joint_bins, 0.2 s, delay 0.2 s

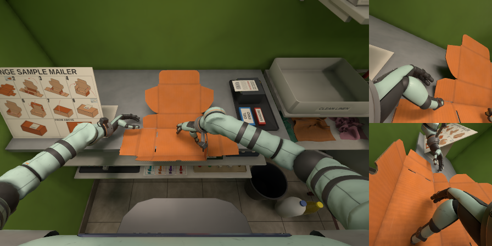R joints 36 27 -55 90 61 -60 16, 427 -14 909, 0 0 -100, 54 84 0, 81, tips 12 -11 103, 18 89 104, 3 90 106. L joints 20 45 -39 75 126 -26 18, 494 214 920, 8 -92 -38, -94 -20 27, 43, tips 13 -12 105, 18 -67 105, 4 -68 105. Torso joints 405. Base. Head 0 54. Camera 70 1 1526, 57 0 -82, 0 -100 0

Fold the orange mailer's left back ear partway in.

128 128 128 128 128 128 128 255 128 128 128 128 128 128 128 128 128 130 128 125 127 127 129 131 138 128 128 128 128 128 128 128 128 128 128 128 128 128 128 128
